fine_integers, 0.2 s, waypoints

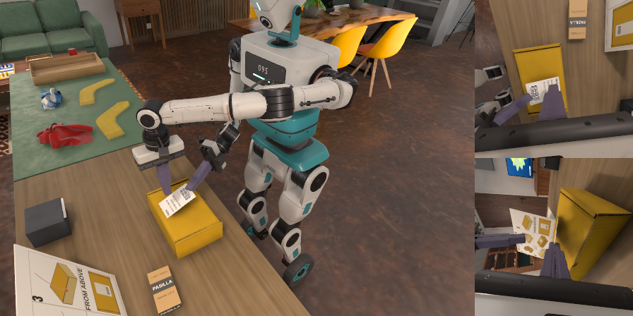R 490 50 118, 89 35 -31, -33 2 -94, 0. L 584 84 190, 0 0 -100, 100 -7 0, 0. Base. Camera 805 728 818, -47 -63 -62, -80 60 0
48961,4959,11788,-15274,12044,-7121,30,58393,8426,19024,22928,21468,9,0,0,0,0

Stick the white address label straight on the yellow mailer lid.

48462,4982,9987,-15274,12045,-7121,1,57914,6287,15424,22934,21453,13,0,1,0,1
